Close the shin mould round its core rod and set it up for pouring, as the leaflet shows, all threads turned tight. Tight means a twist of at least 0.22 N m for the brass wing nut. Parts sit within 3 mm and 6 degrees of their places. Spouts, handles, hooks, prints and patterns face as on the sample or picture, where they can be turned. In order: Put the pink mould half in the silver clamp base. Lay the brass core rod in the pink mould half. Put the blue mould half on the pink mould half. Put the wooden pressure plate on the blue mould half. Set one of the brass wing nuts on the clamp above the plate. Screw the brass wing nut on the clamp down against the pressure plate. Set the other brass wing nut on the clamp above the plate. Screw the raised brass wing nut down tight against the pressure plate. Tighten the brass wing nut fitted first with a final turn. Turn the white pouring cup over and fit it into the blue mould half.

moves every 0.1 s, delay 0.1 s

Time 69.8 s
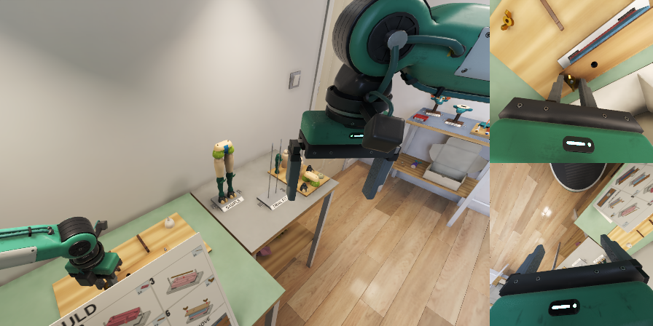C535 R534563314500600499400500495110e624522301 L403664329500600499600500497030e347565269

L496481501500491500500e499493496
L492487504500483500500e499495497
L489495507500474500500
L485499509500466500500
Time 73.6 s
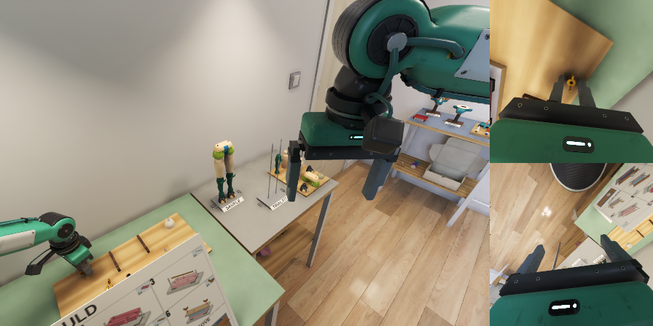C535 R534563314500600499400500495110e624522301 L368681349500600499412500547015e351572275

hold
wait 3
L505495500500497500500
L510490500500493500500
L521481502500484500500
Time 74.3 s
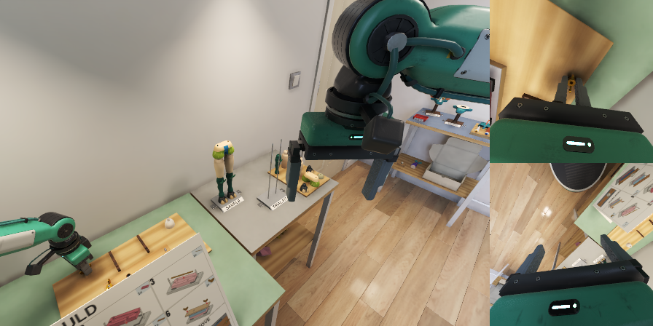C535 R534563314500600499400500495110e624522301 L369681349500600499411500545015e351572275

L532474503500475500500
L544466505500466500500e505487510
L550463506500461500500e509486517
L554467507499458500500e511488519
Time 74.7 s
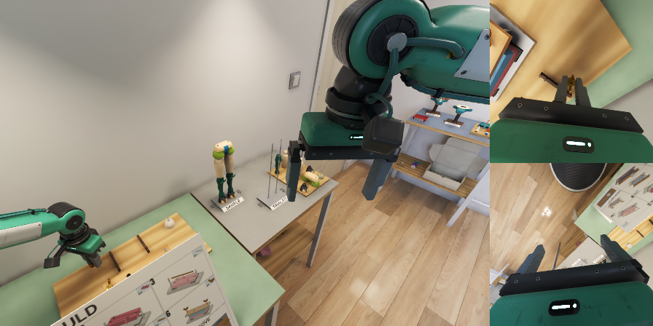C535 R534564314500600499400500495110e624522301 L380672350500600500401500515015e351569276

L554475506499457500500e515493524
L555484506500457500500e519496528
L554491506500457500500e522499530
L554496506500456500500e524502530
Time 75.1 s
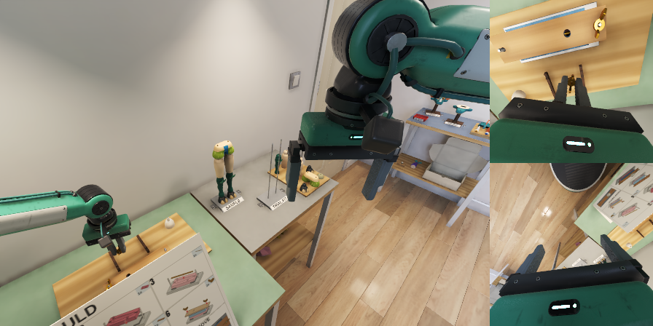C535 R534563314500600499400500495110e624522301 L402661354500600499410499456015e356564285

L553498507500457499500e525503529
L549499506500460499500e526504528
L543501504500465500500e525505525
L531502503501474500500e520505519
